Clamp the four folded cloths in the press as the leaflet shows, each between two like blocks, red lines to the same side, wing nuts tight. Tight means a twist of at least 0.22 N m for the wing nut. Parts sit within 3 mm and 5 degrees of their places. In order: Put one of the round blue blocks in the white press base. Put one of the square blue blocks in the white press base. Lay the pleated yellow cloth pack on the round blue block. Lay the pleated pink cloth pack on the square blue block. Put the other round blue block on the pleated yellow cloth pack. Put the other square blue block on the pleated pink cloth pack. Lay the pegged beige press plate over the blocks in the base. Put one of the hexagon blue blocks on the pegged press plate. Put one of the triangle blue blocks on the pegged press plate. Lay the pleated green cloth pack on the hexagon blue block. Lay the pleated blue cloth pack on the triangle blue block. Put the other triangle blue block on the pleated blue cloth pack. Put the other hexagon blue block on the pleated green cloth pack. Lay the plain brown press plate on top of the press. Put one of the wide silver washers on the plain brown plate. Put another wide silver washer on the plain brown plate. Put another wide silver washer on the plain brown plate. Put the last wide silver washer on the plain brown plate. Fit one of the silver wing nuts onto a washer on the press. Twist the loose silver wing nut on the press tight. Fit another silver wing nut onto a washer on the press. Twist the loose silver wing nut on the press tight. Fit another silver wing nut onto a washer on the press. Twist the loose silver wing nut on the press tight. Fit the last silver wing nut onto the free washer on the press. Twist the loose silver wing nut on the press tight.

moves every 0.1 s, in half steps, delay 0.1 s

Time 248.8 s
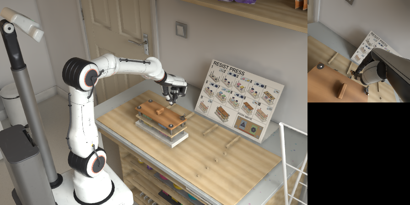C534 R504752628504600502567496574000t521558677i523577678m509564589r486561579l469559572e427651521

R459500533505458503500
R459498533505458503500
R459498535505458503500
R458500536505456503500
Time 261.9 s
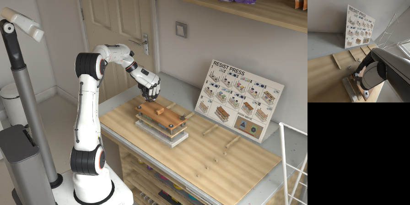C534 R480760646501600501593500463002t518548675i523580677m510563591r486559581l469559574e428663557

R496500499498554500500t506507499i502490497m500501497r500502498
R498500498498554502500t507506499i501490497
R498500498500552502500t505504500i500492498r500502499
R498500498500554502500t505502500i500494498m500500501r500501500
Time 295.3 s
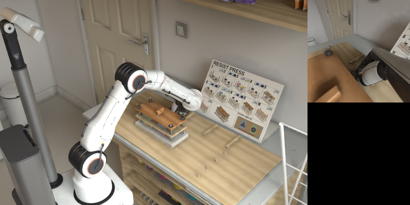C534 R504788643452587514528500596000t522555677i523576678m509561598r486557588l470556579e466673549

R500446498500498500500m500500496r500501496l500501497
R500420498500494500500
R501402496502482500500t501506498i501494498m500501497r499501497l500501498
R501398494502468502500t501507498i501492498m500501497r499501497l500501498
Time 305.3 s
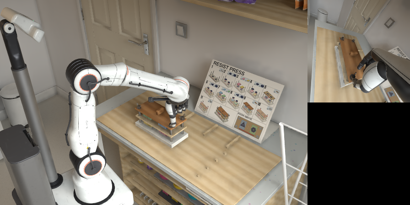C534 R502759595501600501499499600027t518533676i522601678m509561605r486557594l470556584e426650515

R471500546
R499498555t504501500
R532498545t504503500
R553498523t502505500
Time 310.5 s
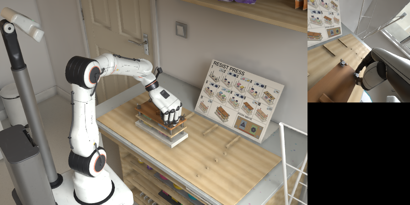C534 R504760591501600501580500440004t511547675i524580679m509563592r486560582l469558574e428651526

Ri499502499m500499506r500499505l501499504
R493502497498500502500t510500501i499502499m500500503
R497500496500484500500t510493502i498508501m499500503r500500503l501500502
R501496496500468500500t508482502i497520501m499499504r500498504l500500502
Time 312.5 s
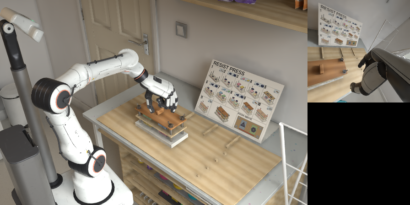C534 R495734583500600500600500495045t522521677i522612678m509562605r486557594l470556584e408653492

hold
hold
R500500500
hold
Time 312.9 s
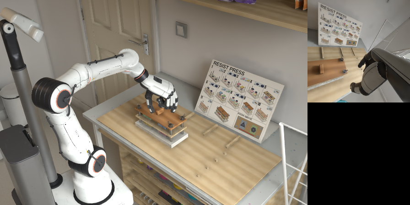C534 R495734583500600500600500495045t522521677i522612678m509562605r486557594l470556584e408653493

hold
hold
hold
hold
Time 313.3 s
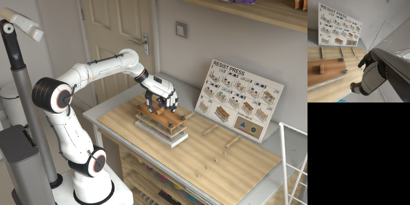C534 R495734583500600500600500495045t522521677i522612678m509562605r486557594l470556584e408653493

done
